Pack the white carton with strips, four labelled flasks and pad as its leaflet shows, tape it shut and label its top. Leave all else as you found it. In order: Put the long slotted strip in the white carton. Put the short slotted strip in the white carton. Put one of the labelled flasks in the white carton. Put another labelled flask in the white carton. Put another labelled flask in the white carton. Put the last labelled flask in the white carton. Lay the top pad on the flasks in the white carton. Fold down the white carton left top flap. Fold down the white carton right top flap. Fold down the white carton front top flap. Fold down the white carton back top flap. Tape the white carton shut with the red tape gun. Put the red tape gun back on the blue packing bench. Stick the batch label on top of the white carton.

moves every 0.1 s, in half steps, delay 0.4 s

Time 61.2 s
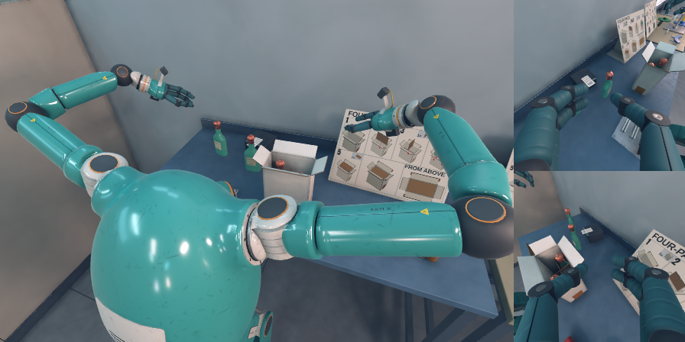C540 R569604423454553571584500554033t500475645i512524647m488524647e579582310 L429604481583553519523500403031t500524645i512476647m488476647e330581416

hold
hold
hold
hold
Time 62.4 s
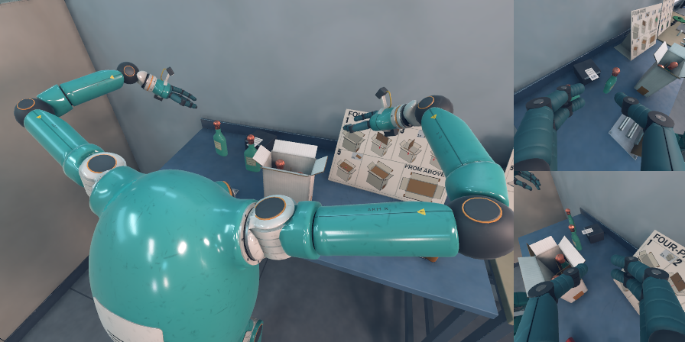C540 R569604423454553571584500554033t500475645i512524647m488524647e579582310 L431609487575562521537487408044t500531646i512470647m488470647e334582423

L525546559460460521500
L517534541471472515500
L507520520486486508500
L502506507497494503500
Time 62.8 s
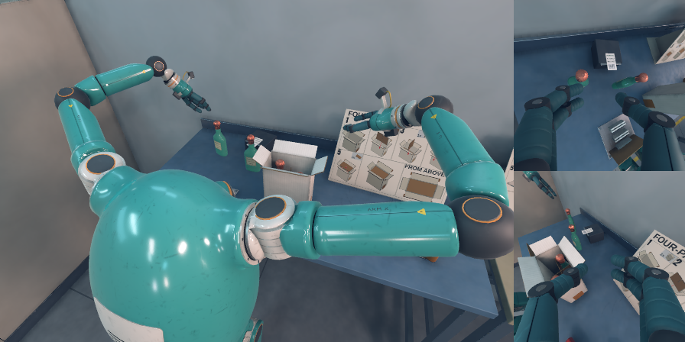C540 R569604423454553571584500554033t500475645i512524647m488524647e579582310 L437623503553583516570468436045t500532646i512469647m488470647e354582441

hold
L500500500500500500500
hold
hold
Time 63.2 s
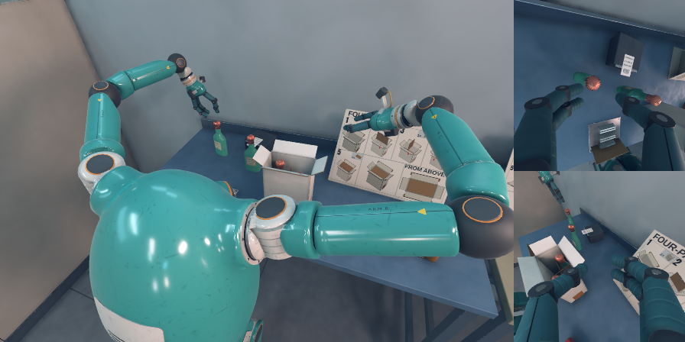C540 R569604423454553571584500554033t500475645i512524647m488524647e579582310 L441631512540591506585466460045t500532646i512469647m488470647e372583450

L502522501
L506546502
L509562504
L513560505
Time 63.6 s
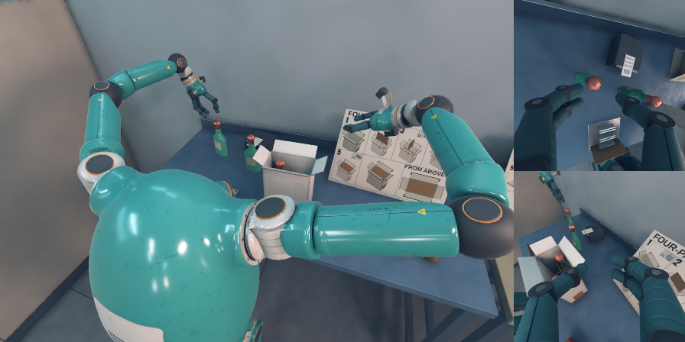C540 R569604423454553571584500554033t500475645i512524647m488524647e579582310 L441631512539592506586466461045t500532646i512469647m488470647e372583450

L516554504
L516542502
L510524502
hold
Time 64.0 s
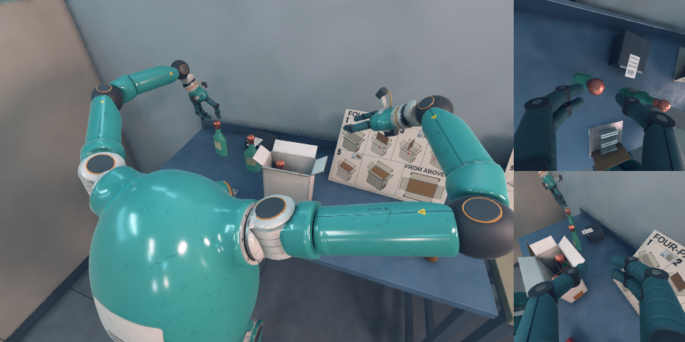C540 R569604423454553571584500554033t500475645i512524647m488524647e579582310 L442639513539592506586466461046t500532646i512469647m488470647e372586451

L500500500
hold
Lt500495500i500505500m500505500
Lt500494500i500506500m500506500
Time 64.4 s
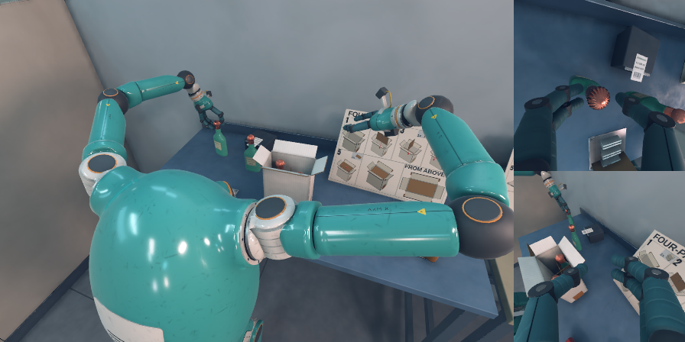C540 R569604423454553571584500554033t500475645i512524647m488524647e579582310 L445648513539592506586466461046t500532646i512469647m488470647e374590453

Lt500494500
Lt500494500i500506500m500506500
Lt500494500i500506500m500506500
Lt500494500i500506500m500506500
Lt500494500i500506500m500502500
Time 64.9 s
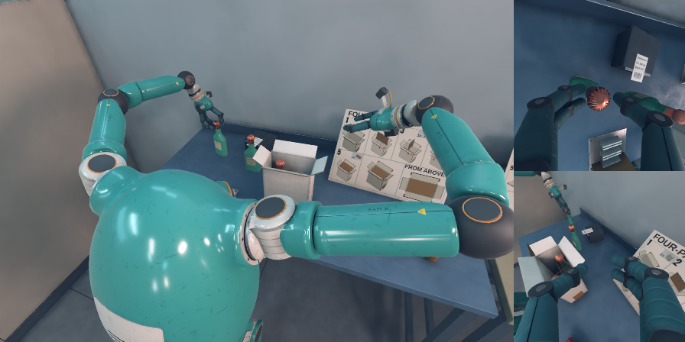C540 R569604423454553571584500554033t500475645i512524647m488524647e579582310 L445648513540592507586466461037t500528646i512473647m488474647e374590453

Li500507499m500500499
Lt500494498i500505498m500505498
Lt500487494i500511496m500512496
Lt500484493i500513495m500514496
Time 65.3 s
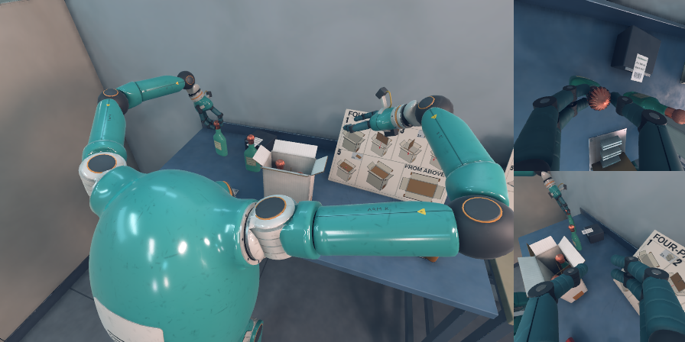C540 R569604423454553571584500554033t500475645i512524647m488524647e579582310 L445648513539592507586466461026t500522646i512479647m488479647e374590453

hold
L503494499t500484494i500513495m500514496
L506466496
L512434490t500483493i500515495m500515495
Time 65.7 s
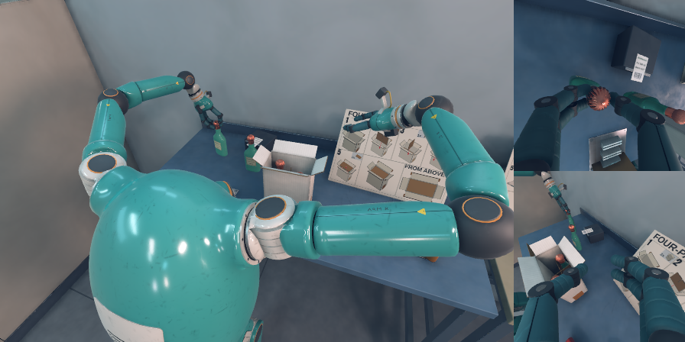C540 R569604423454553571584500554033t500475645i512524647m488524647e579582310 L445648513539592507586466461022t500520646i512480647m488479646e374590453

L524412477500496500500t500482492i500517494m500516494e506452489
L532408465499494502500t500480491i500518493m500518494e511446487
L538404461499492502500
L538406461499492502500i500519493
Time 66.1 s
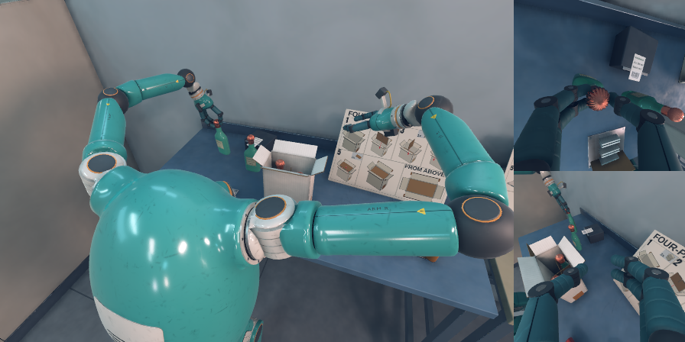C540 R569604423454553571584500554033t500475645i512524647m488524647e579582310 L446643513539592507586466461021t500518645i512480647m488480647e374589453

L540408462499494502500
L541410460499494502500
L545412455499494502500
L549418450499494502500
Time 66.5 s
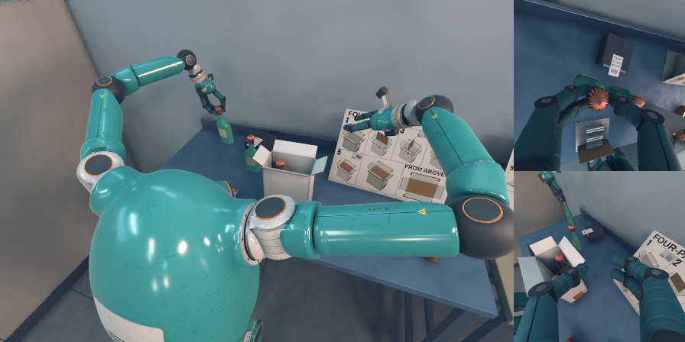C540 R569604423454553571584500554033t500475645i512524647m488524647e579582310 L453624505538592508588467465020t500518645i512480647m488480647e376579450

L553424445499492502500
L558432443499492502500e541456481
L562440438500494500500e542456480
L566446433500494500500e544462480
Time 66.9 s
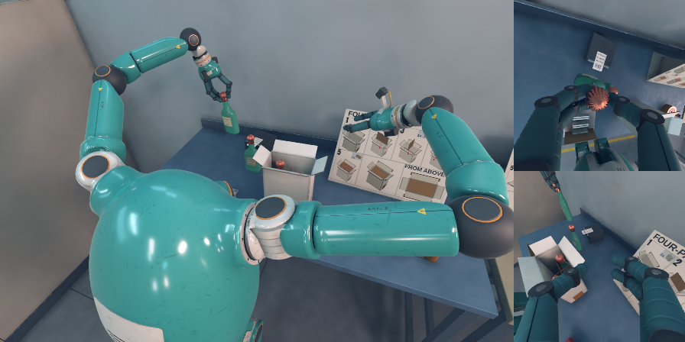C540 R569604423454553571584500554033t500475645i512524647m488524647e579582310 L462605496536593510590468470020t500518645i512480647m488481647e382570448

L569454430499494502500e550462476
L572464429499494502500e553468478
L573470427499492502500
L573476427500494500500
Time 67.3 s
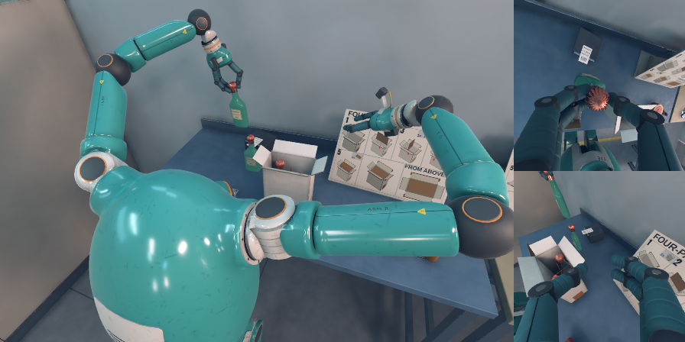C540 R569604423454553571584500554033t500475645i512524647m488524647e579582310 L474591483535593511592469475020t500518645i512480647m488481647e390560444

L573482425499494502500
L574484423499494502500
L577486422500494500500
L576492424500492500500
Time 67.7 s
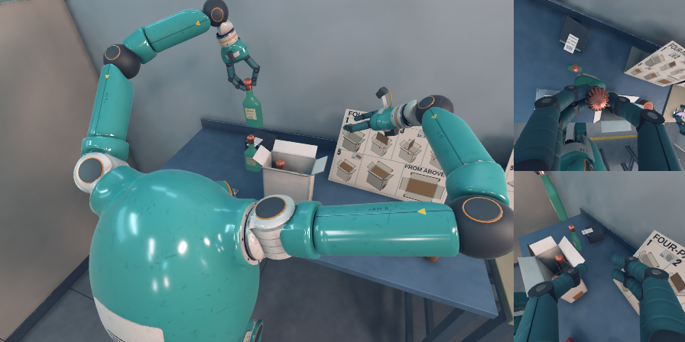C540 R569604423454553571584500554033t500475645i512524647m488524647e579582310 L490584467533594513593470480020t500518645i512481647m488481647e402553439

L573498425499492502500
L573504425499494502500e573490455
L573512425500494500500t500482492i500519492m500518493e571494454
L573518427500494500500e569500454
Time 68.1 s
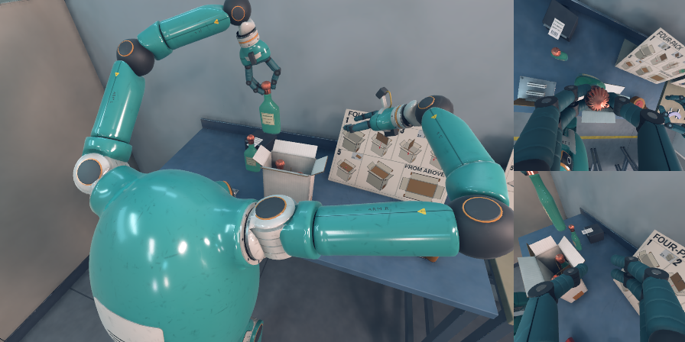C540 R569604423454553571584500554033t500475645i512524647m488524647e579582310 L506581450531594514594471484020t500517645i512481647m488481647e415549432

L564518434499494502500
L553516445499494502500
L531508469
L511502489
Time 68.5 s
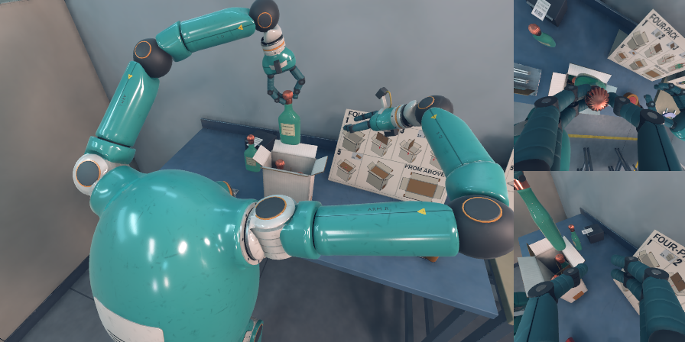C540 R569604423454553571584500554033t500475645i512524647m488524647e579582310 L521583434529594515595472489019t500518645i512481647m488481647e431548423

hold
hold
L500522506497500507500
L500546511494500515500
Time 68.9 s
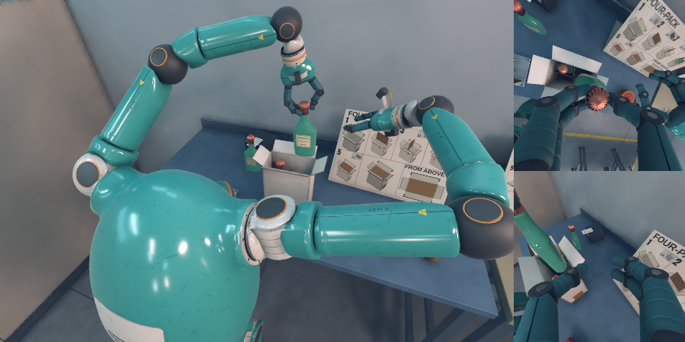C540 R569604423454553571584500554033t500475645i512524647m488524647e579582310 L531586424527595516596473492019t500517645i512481647m488481647e442549414

L503562510496500511500
L507560505
L511552504
L516544504
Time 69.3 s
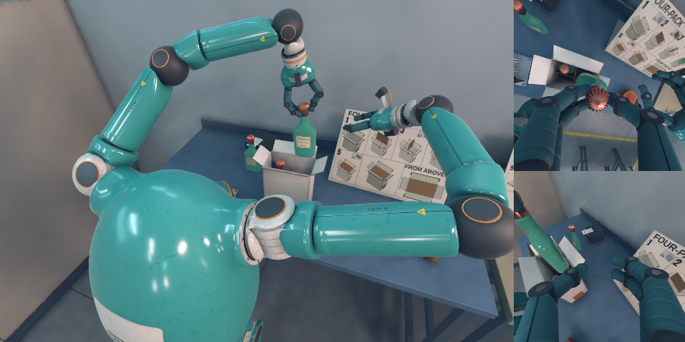C540 R569604423454553571584500554033t500475645i512524647m488524647e579582310 L530589425524596515597477493018t500517644i512481647m488482647e443550414

L518546503t500485494m500514495
L515542501
L508532501
L503526499t500481492i500514495m500513495
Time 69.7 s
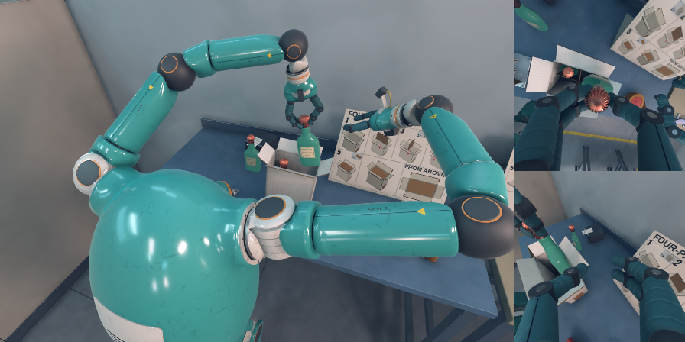C540 R569604423454553571584500554033t500475645i512524647m488524647e579582310 L532601427521597514598480493015t500515643i512483646m488484646e446555417

L503516499501500498500
hold
hold
hold
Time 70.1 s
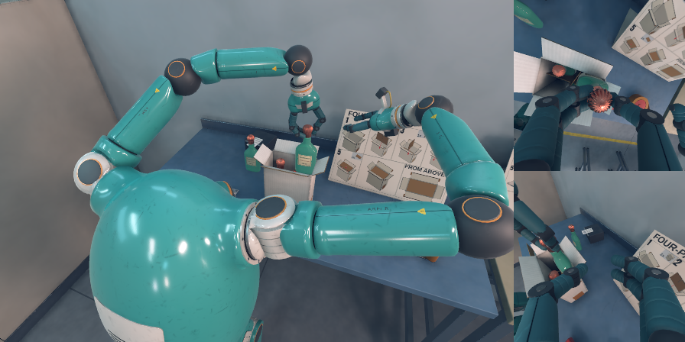C540 R569604423454553571584500554033t500475645i512524647m488524647e579582310 L534610427520597514598481493017t500518645i512484645m488484645e448559418

hold
L501526498
L499556497
L498576499
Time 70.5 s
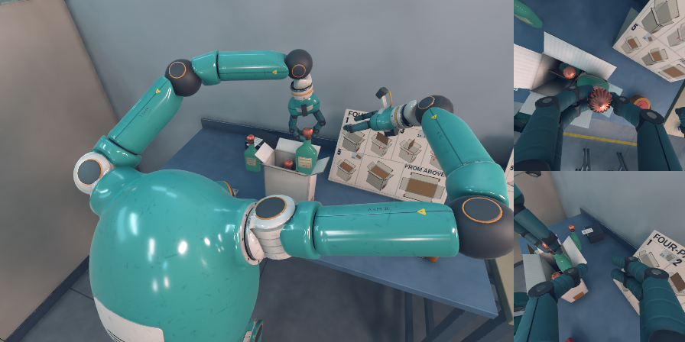C540 R569604423454553571584500554033t500475645i512524647m488524647e579582310 L534611427520597514598481493017t500518645i512484645m488484645e448560419

L498576499
L499576497e501518515
L499578497e504520512
L499574497
L499568497
